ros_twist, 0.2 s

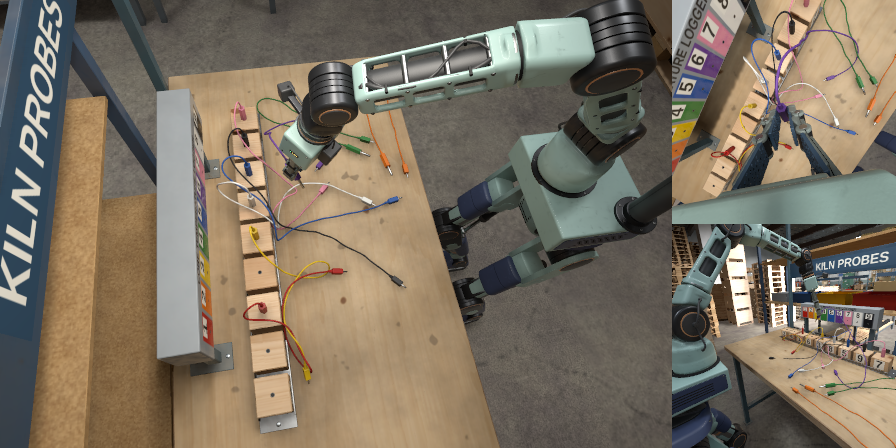R 642 -34 282, 21 -21 -96, -72 -69 0, 16. Base. Camera 664 421 1008, -10 -40 -91, -99 16 4

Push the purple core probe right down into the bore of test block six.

twist: {linear: {x: 0.028, y: 0.202, z: -0.073}, angular: {x: -0.52, y: -0.68, z: 1.18}}
gripper: {position: 0.000}
cmd_vel: {linear: {x: 0.000, y: 0.000}, angular: {z: 0.00}}
